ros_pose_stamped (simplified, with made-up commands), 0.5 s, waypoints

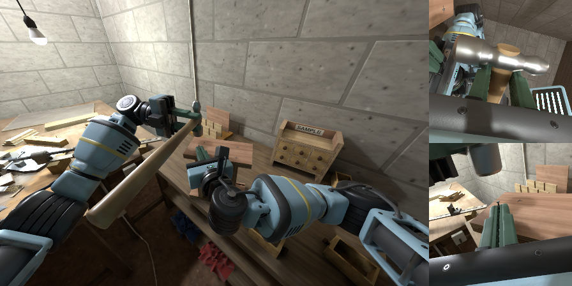R 556 12 1061, 96 26 -3, 26 -97 0, 1. L 543 19 1165, -43 -90 -1, 1 -2 100, 25. Base. Head -4 35. Camera 200 -6 1333, 82 -6 -57, -7 -100 0
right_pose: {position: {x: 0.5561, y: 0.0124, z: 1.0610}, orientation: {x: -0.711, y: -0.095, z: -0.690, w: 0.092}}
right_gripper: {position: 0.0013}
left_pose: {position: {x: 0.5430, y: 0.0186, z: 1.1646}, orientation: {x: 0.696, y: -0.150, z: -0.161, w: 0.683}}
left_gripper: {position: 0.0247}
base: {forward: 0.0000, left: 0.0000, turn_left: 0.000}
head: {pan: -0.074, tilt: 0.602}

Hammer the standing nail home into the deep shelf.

right_pose: {position: {x: 0.5564, y: 0.0113, z: 1.0600}, orientation: {x: -0.714, y: -0.095, z: -0.688, w: 0.090}}
right_gripper: {position: 0.0000}
left_pose: {position: {x: 0.5444, y: 0.0180, z: 1.1262}, orientation: {x: 0.681, y: -0.146, z: -0.166, w: 0.698}}
left_gripper: {position: 0.0000}
base: {forward: -0.0001, left: -0.0002, turn_left: 0.000}
head: {pan: -0.071, tilt: 0.602}
